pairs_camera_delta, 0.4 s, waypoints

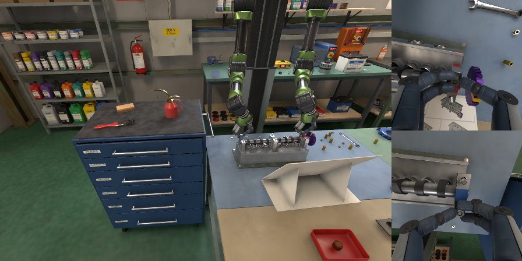R 274 36 1104, 1 83 55, -97 15 -21, 2, tips 0 -9 128, 12 9 130, -12 13 130. L 643 18 1118, 0 83 56, 99 -8 11, 4, tips 0 12 129, 12 -11 130, -12 -7 129. Base. Camera 802, -2 -83 -56

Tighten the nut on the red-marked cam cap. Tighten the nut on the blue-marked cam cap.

R: position x=-2 y=+2 z=-4 rotation rx=+1.0 ry=+50.4 rz=+32.9 grip=-2 thumb thumb_x=+0 thumb_y=+7 thumb_z=-5 index index_x=+0 index_y=-6 index_z=-3 middle middle_x=+0 middle_y=-7 middle_z=-4 | L: position x=-1 y=+3 z=-3 rotation rx=+0.5 ry=+50.9 rz=+34.2 grip=-4 thumb thumb_x=+0 thumb_y=-4 thumb_z=-2 index index_x=+0 index_y=+5 index_z=-2 middle middle_x=+0 middle_y=+1 middle_z=+0 | base forward=+0 left=+0 turn_left=+0.0
